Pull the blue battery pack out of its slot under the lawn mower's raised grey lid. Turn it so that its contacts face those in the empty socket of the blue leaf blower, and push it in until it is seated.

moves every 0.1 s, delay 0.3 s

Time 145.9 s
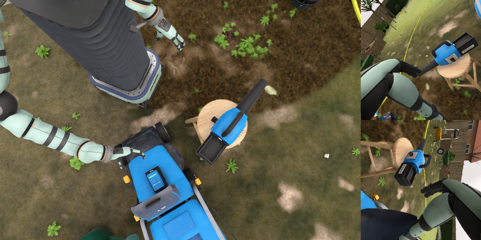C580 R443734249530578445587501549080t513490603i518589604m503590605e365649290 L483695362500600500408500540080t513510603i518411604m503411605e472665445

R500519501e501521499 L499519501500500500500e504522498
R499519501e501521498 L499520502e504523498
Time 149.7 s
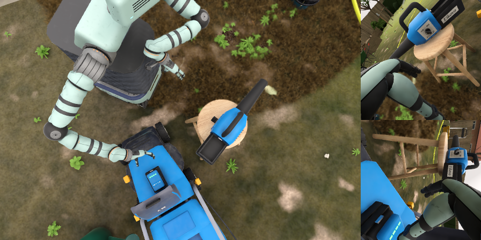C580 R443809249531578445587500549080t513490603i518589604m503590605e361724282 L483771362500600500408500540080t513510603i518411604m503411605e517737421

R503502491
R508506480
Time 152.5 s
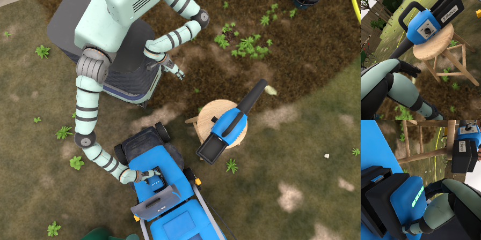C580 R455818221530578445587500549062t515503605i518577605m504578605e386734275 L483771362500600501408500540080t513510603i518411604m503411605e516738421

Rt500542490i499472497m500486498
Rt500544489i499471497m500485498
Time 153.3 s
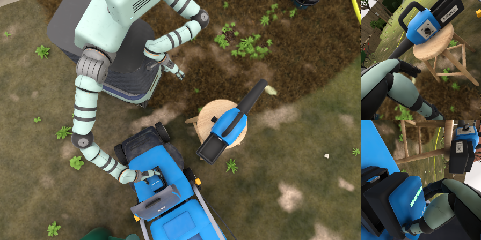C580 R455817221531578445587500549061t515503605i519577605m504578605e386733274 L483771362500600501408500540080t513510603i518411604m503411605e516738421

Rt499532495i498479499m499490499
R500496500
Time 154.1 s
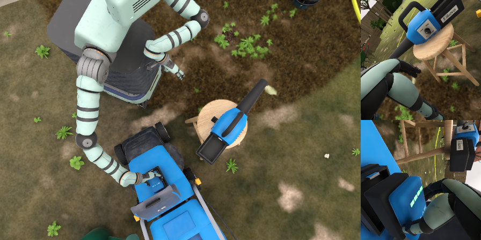C580 R456818219531579448587499550062t514503605i518578605m503578605e390735274 L483772362500600501408499540080t513510603i518411604m503411605e516738421

R497503503
R499503503
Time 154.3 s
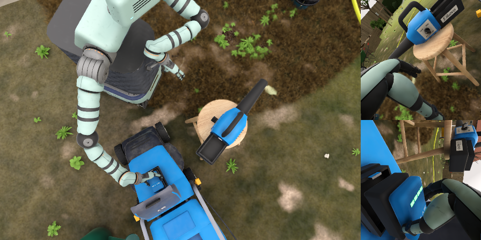C580 R455819219533578447587496550062t514503605i518578605m503578605e390736275 L483771362500600501408500540080t513510603i518411604m503411605e516738421

R499500503t498533495i500478499m500489499
R498497503501500500500
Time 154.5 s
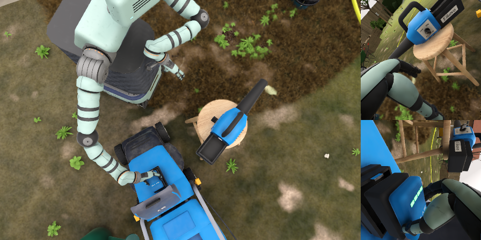C580 R454821220535577447587494549062t514503605i518578605m503578605e389738276 L483771362500600500408500540080t513510603i518411604m503411605e516738421

R499497502503499501500
R500498499504499502500t500535494i499477499
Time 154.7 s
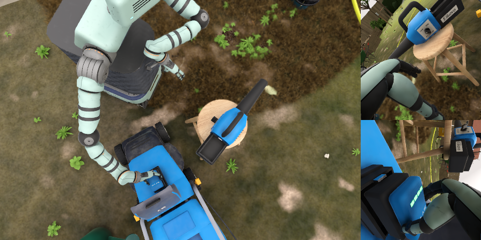C580 R454822220535577447587494549062t514503605i518577605m503578605e390740277 L483772362500600501408500540080t513510603i518411604m503411605e516738421

R499497498502500502500t501541491i499473497m500486498
R499496500500500502500t502545489i498470497m500485498
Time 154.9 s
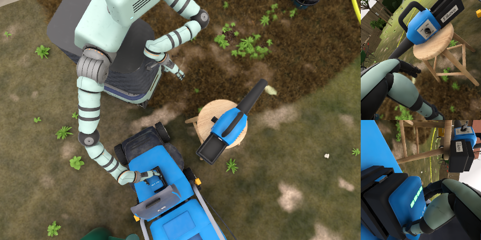C580 R454822220535578449587493550062t513503605i519577606m504578605e391740277 L483771362500600500408500540080t513510603i518411604m503411605e516738421

R500497501498500504500t501543490i498472497
R502499502497500505500t501540491i499473497m500486498
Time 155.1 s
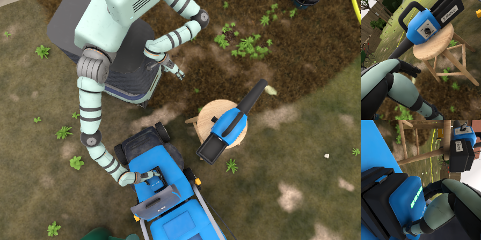C580 R454823220534580450587493550062t513503605i519577606m504578605e392740277 L483771362500600501408500540080t513510603i518411604m503411605e516738421

R502501503t501539492i499474498m500487499
R501503503499500501500t501537493i499475498
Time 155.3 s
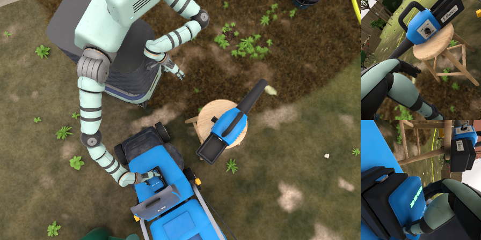C580 R454823220532580450587496549061t513503605i518577605m504578605e393739276 L483771362500600501408500540080t513510603i518411604m503411605e516738421

Rt500536494i499476499m500488499
Rt500535494i499477499
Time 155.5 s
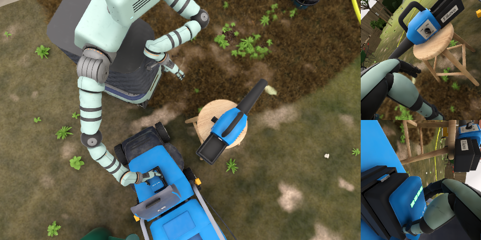C580 R455824220530580448587499549061t513503605i518577605m504578605e393739276 L483771362500600500408500540080t513510603i518411604m503411605e516738421

hold
hold
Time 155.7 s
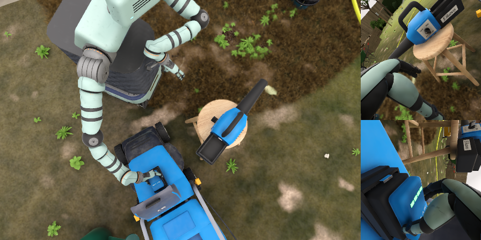C580 R455826220530580448587500549062t513503605i518577605m504578605e394740276 L483772362500600501408500540080t513510603i518411604m503411605e516738421

R500500501t501536494
R500505501t500527497i499482500m500491499
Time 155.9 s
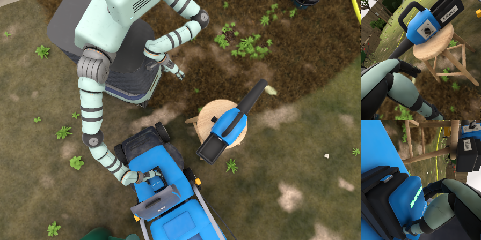C580 R455826220530580448587500549062t513503605i519577606m504578605e394740276 L483771362500600500408500540080t513510603i518411604m503411605e516738421

R499503501t500509500i500494500m500497500
Rt500499500i500501500m500501500
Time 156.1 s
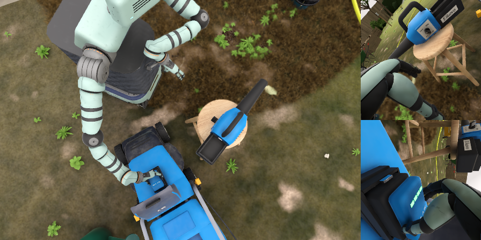C580 R455826220530580448587500549062t513503605i519577606m504578605e394740276 L483771362500600500408500540080t513510603i518411604m503411605e516738421

Ri500501500m500501500
Rt499499500i500502500m500502500
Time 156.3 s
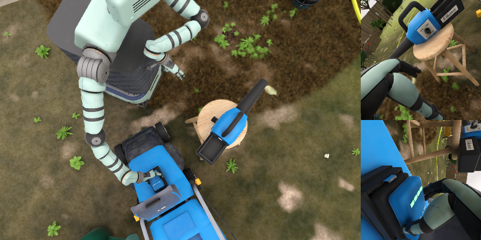C580 R455828220530580448587500550062t514503605i519578606m504578605e396742277 L483772362500600501408500540080t513510603i518411604m503411605e516738421

Rt499498500i500502500m500502500
Rt499494500i500505500m500506500
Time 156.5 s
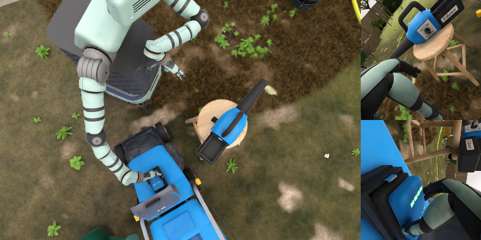C580 R455828220530580448587500550066t514501605i519579605m504580605e397743277 L483771362500600500408500540080t513510603i518411604m503411605e516738421

Rt499489499i499509499m500509500
Rt500492499i499507499m499507500
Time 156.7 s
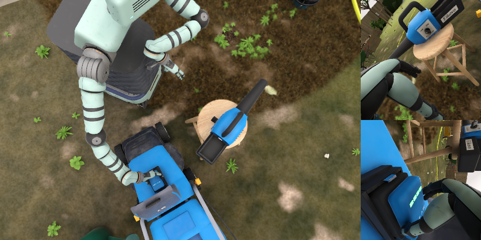C580 R455828220530580448587500550067t514500605i519580605m504580605e397743277 L483771362500600500408500540080t513510603i518411604m503411605e516738421

Rt500496499i499502499m499502499
Rm500499500
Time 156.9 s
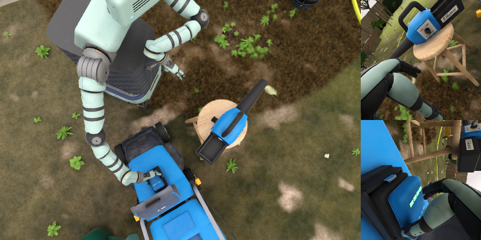C580 R455828220530580448587500550078t513495605i519585605m504585606e397743277 L483771362500600500408500540080t513510603i518411604m503411605e516738421

Ri500499500m500499500
hold
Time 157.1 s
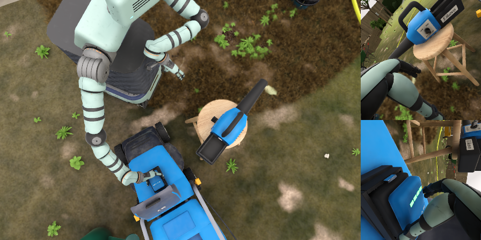C580 R455828220530580448587500550080t513491604i518588604m503588605e397743277 L483772362500600500408500540080t513510603i518411604m503411605e516738421

hold
R500503502498500499500
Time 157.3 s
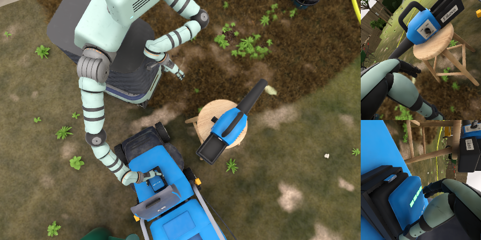C580 R455828220530580448587500550080t513491604i518587604m503587605e397743277 L483771362500600500408500540080t513510603i518411604m503411605e516738421

R500508503496500498500
R500506503
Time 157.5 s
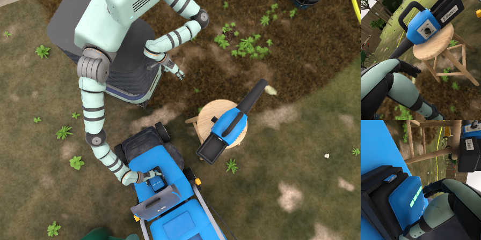C580 R455828220530580448587500550080t513491604i518588604m503587605e397743277 L483771362500600500408500540080t513510603i518411604m503411605e516738421

hold
R499497501
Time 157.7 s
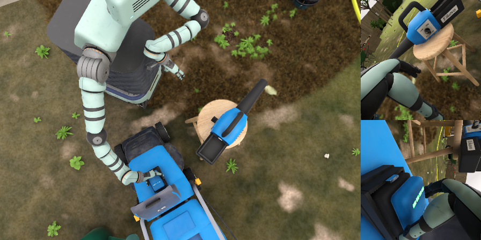C580 R455829220531579447587500550080t513491604i518587604m503587605e397744278 L483771362500600500408500540080t513510603i518411604m503411605e516738421

Ri499500500
Rt500506501i499497501m500498500
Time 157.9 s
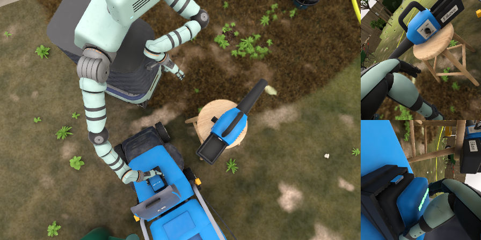C580 R455831220531578446587500550080t513491604i518588604m503587605e398746279 L483771362500600500408500540080t513510603i518411604m503411605e516738421

Rt500512501i500497501m500492500
Rt500514501m500488500
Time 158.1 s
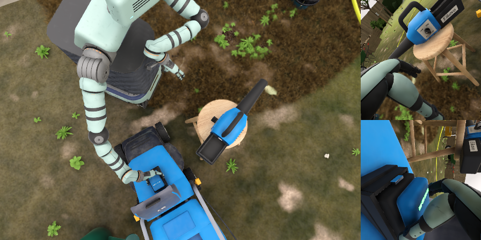C580 R455831220531578446587500550080t513491604i518588604m503587605e398746279 L483771362500600500408500540080t513510603i518411604m503411605e516738421

Rt499505501m500488500
Rt500513501i500486502m500498500
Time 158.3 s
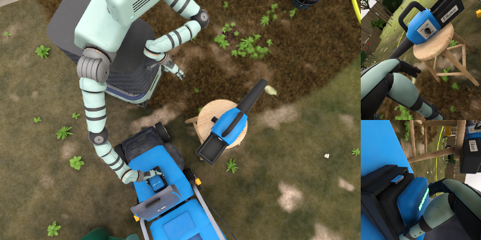C580 R455831220531578446587500550077t513496605i517586605m503585605e398746279 L483771362500600500408500540080t513510603i518411604m503411605e516738421

Rt501532498i499473502m500494500
R500496501t503548490i499465499m500488499
